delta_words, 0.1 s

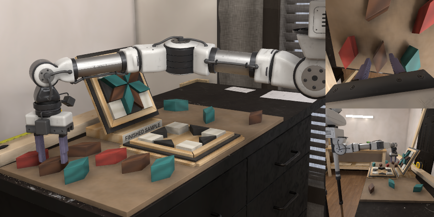R -301 409 1099, 0 100 1, 97 0 -25, 52. Base. Camera 460, -1 25 97, 100 4 0

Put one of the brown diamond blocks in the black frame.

R close 20
